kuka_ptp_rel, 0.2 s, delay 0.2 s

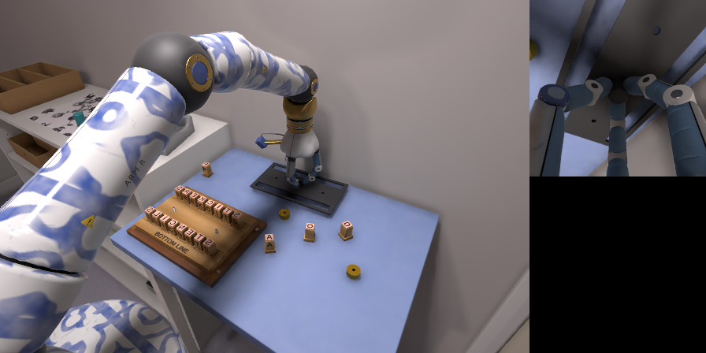R joints -10 59 -12 58 12 64 -5, 670 42 35, 0 0 -100, 100 6 0, 15, tips 0 -15 145, 14 8 145, -14 8 146. Torso joints 513. Base. Camera 131 -263 510, 64 49 -60, 57 -82 -6

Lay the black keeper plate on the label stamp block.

PTP_REL {A1 -3.42, A2 -6.87, A3 -0.59, A4 10.18, A5 -0.84, A6 -3.22, A7 2.22}
GRIP(0.0)
SET_thumb({thumb_x 0.0, thumb_y 2.7, thumb_z -0.9})
SET_index({index_x -2.8, index_y -1.8, index_z -1.9})
SET_middle({middle_x 2.8, middle_y -1.8, middle_z -1.8})
